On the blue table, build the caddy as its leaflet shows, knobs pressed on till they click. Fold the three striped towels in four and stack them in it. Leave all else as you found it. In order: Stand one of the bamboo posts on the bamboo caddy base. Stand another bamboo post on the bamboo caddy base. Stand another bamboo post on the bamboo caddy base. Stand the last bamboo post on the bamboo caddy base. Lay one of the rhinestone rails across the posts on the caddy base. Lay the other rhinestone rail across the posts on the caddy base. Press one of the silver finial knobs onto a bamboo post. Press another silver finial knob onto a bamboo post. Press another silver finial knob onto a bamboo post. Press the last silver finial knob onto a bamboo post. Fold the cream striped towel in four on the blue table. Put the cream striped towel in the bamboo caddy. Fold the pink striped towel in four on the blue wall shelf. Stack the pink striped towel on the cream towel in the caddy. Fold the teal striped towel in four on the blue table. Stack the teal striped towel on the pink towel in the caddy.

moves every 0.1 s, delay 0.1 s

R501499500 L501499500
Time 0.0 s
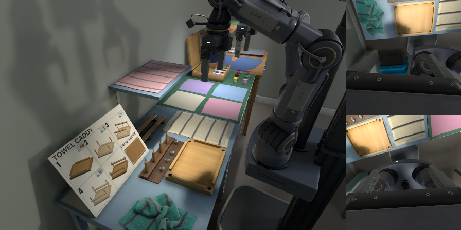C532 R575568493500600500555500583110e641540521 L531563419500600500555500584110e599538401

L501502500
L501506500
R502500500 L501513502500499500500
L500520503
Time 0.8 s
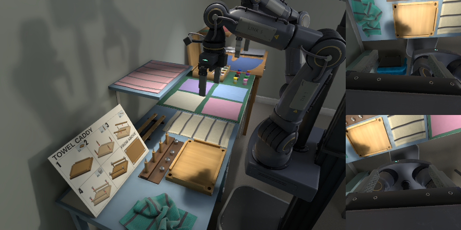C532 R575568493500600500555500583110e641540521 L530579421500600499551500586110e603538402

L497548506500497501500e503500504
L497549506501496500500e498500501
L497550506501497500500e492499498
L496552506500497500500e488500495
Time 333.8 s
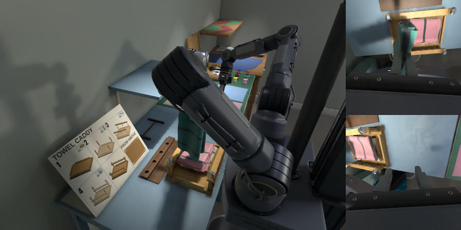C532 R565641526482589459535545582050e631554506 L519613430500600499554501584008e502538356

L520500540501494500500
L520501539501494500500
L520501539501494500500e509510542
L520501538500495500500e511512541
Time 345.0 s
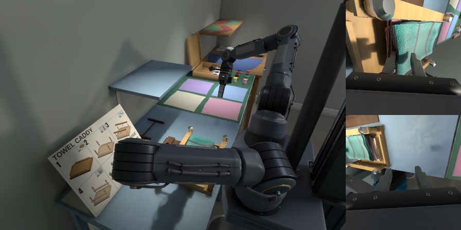C532 R565641526482589459535545582050e631554507 L519670429530567568527426561031e479579336

L496486487
L495484486500500500504
L494481485498500501500
L494479484495500502503e527450515
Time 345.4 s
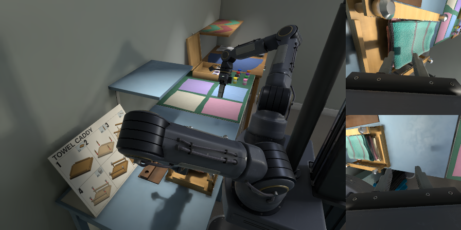C532 R565641526482589459535545582050e631554507 L517664423530567568527426562039e483564339

L494478484492500504500
L494477483490500505503
L493476483489500505500
L493476482490500504500
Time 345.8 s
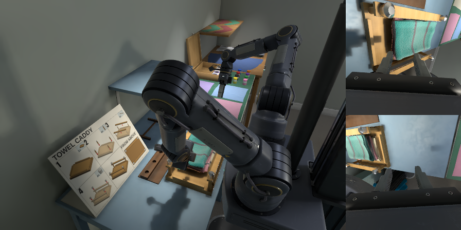C532 R565641526482589459535545582050e631554506 L514654417525577559531436570045e498542347

L492475480491500504500
L492475477492500504503
L492474475492500504500
L492474474492500503500e542480494
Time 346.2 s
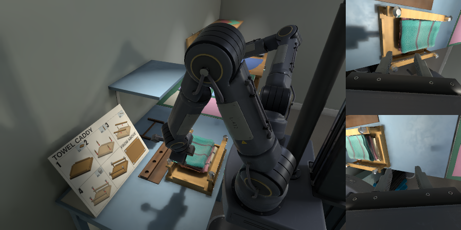C532 R565641526482589459535545582050e631554507 L511643408521585548534448578048e518526350

L493476475493500503500e539484495
L494478477493500503500e534489493
L495483481495500502500e524493491
L496487486496500501503e515496493
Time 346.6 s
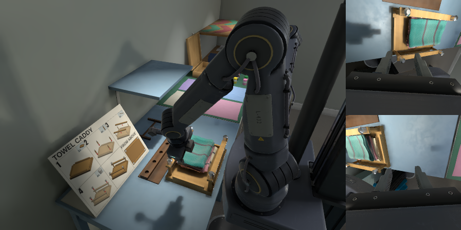C532 R565642526482589458535545582050e631554507 L508633398517590539536457583048e535519346

L498494492e507498496
Le503499499
hold
hold
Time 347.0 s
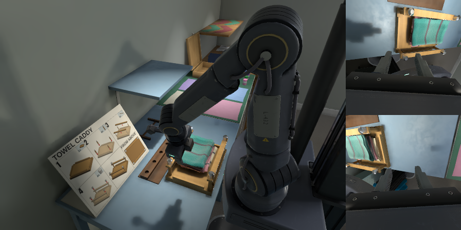C532 R565641526482589459535545582050e631554507 L508631396517591537536459584051e539518344

hold
hold
hold
hold
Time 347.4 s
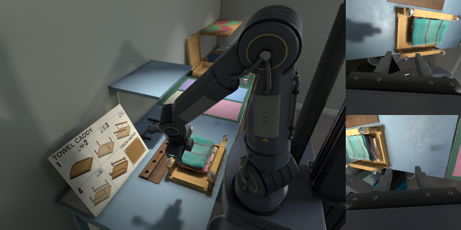C532 R565641526482589459535545582050e631554506 L507631396517591537536459584051e539518344

hold
hold
hold
hold
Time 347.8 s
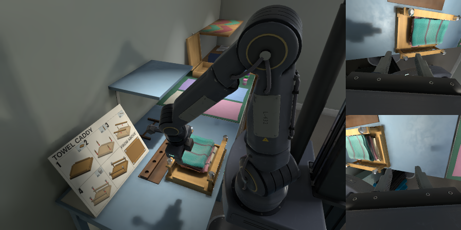C532 R565641526482589459535545582050e631554507 L507631396517591537536459584051e539518344

done
